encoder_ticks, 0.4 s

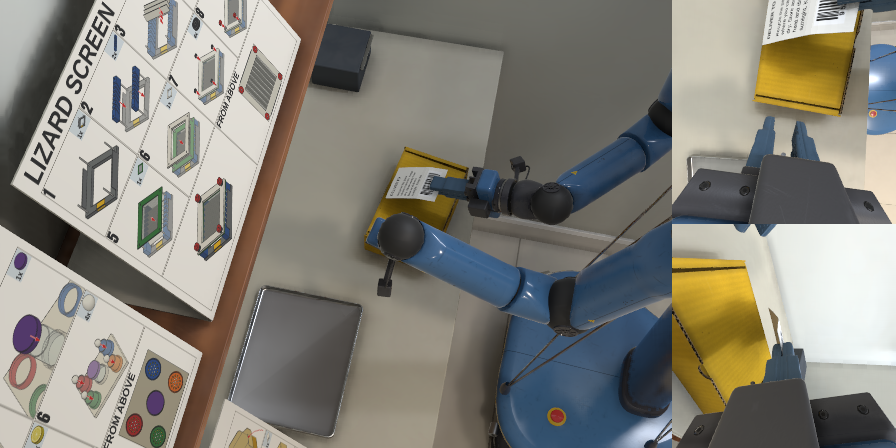R joints -52 -8 108 -65 -65 -21, 478 -3 1025, 94 -12 -31, 31 -4 95, 0. L joints 0 14 103 23 -108 -91, 537 133 1008, 14 -37 -92, -97 13 -20, 24. Torso joints 777. Base. Camera 395 861 2506, 15 -44 -89, -96 -27 -3
1458,1953,3280,1314,1313,1814,0,2046,2213,3222,2305,825,1014,24,777,0,0,2048

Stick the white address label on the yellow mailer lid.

1452,1957,3215,1305,1328,1868,0,1943,2259,3165,2214,804,1096,24,777,0,0,2048
